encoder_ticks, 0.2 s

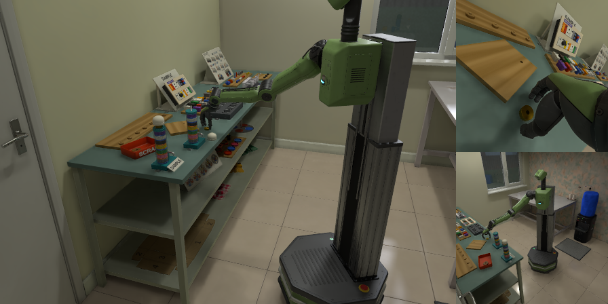R joints 38 36 40 -59 51, 555 -602 25, 0 0 -100, 36 -93 0, 56, tips 15 11 124, 24 82 125, 7 83 125, -10 40 66. Torso joints 727. Base. Camera 722 1327 741, -13 -90 -42, -99 16 -2
2478,2461,2507,1376,2626,56,15,11,124,24,82,125,7,83,125,-10,40,66,727,0,0,2048

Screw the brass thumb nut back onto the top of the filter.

2482,2457,2481,1405,2617,48,15,15,124,24,77,125,7,78,125,-10,40,66,727,0,0,2048
